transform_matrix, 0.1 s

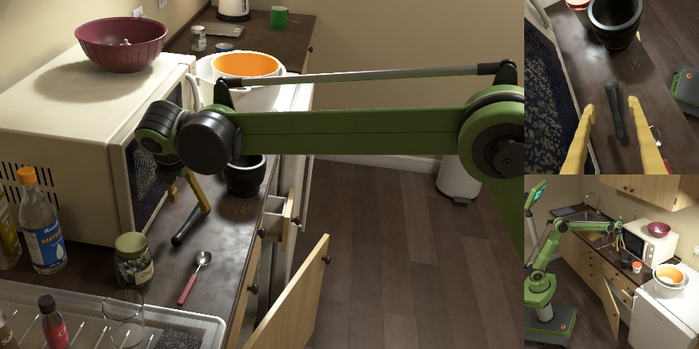R 782 420 979, 22 -30 -93, -84 -54 -3, 63. Camera 0 809 1648, 66 -50 -56, -58 -82 5
matrix: 0.487 -0.844 0.224 0.782 -0.788 -0.535 -0.304 0.420 0.376 -0.029 -0.926 0.979; gripper: 0.063

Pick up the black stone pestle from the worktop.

matrix: 0.487 -0.844 0.224 0.780 -0.788 -0.535 -0.304 0.420 0.376 -0.029 -0.926 0.973; gripper: 0.055
